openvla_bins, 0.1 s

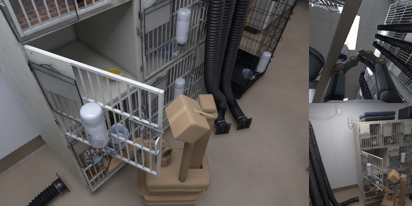R -328 250 1169, -26 -53 -81, -80 59 -12, 0, tips 0 -3 120, 10 3 122, -10 3 122. Camera 1973, 0 -69 -73

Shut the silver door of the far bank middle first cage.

131 123 133 128 130 131 0 128 128 128 128 128 128 128 128 128
